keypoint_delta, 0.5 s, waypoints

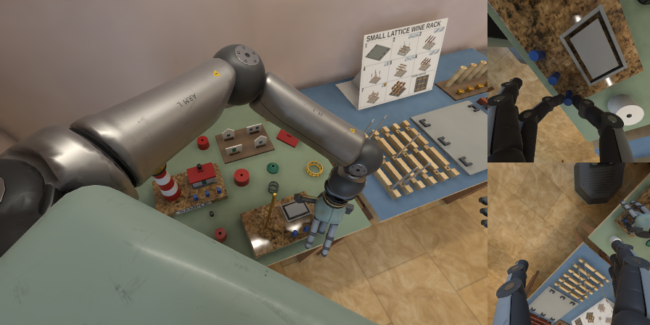R 490 365 104, 0 100 0, -90 0 43, 126, tips 0 -75 145, 23 74 147, 0 74 147, -23 74 147. L 228 671 213, 0 100 -9, 30 9 95, 9, tips 0 14 145, 23 -78 145, 0 -13 146, -23 -89 140. Base. Head 26 57. Camera 1531, 0 84 54, 100 0 0

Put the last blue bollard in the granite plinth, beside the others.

R500500500500500500500500500 L500484500503501509500501496t500504500i500500500m500496500r500500500 B500500500
